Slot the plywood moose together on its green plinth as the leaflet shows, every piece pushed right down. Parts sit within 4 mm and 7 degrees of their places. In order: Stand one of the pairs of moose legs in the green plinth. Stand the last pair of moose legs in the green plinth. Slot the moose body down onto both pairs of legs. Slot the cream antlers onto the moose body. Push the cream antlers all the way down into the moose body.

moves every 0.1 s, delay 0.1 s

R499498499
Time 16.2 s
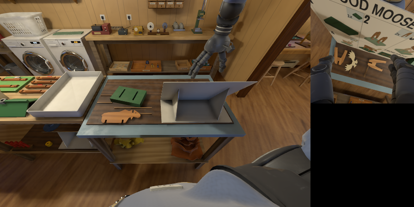C547 R571579388500600500403500474152t500408677i515590678m485590678e642458309 E485547

E490499
E466497
R499499498 E433493
E402490
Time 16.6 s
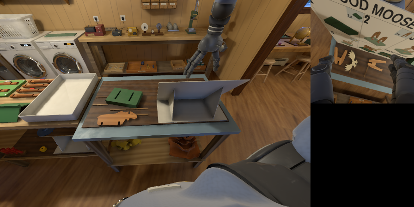C547 R559579393500600500406500467152t500408677i515590678m485590678e636458320 E481546

E380488
E374487
E384488
E411491
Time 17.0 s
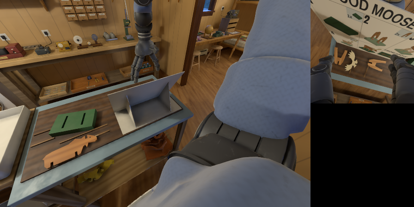C544 R476580400500600500432500426152t500408677i515590678m485590678e579459373 E452543

E446495
hold
hold
hold
